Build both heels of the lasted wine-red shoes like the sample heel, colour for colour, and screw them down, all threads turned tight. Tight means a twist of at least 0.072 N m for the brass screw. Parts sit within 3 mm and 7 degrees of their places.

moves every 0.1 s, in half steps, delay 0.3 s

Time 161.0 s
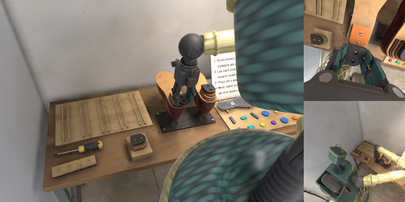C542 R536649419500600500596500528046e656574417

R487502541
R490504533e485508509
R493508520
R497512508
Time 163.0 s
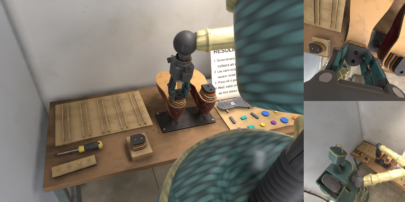C542 R532652430500600500596500528046e651575420

R500494500
R498494502
R498496502
R498500502
R498502500
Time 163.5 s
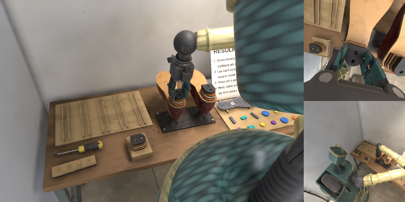C542 R532652430500600500596500528046e652575420

R500506500
R500508500
hold
hold
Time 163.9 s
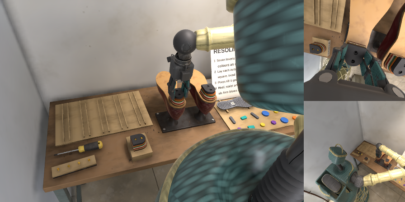C542 R532652431500600500596500528046e651575420

R498500498
R500494498
hold
R500496498
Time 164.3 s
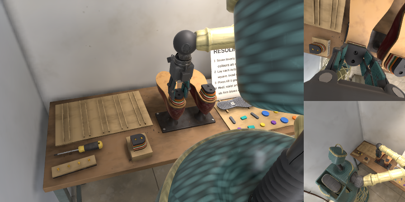C542 R532652431500600500596500528046e651575420

R500500498
R500502498
R500506498
R500508500
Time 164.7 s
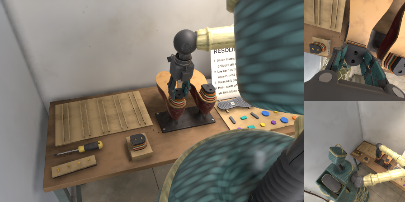C542 R532651430500600500596500528046e651574420

hold
hold
R498500500
R498494500e498504502
